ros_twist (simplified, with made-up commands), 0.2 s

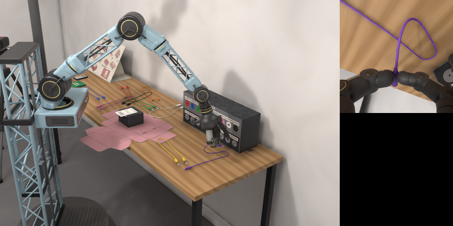R 868 -121 97, 30 -13 -95, 40 92 0, 4, tips 0 -16 158, 30 95 177, 0 11 161, -30 95 176. Base. Camera 611 -1929 1112, 1 91 -42, 100 -1 0

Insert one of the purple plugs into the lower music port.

twist: {linear: {x: 0.037, y: 0.046, z: -0.001}, angular: {x: 0.02, y: -0.04, z: 0.67}}
gripper: {position: 0.000}
thumb: {thumb_x: 0.000, thumb_y: 0.000, thumb_z: 0.000}
index: {index_x: 0.000, index_y: 0.000, index_z: 0.000}
middle: {middle_x: 0.000, middle_y: 0.000, middle_z: 0.000}
ring: {ring_x: 0.000, ring_y: 0.000, ring_z: 0.000}
cmd_vel: {linear: {x: 0.000, y: 0.000}, angular: {z: 0.00}}
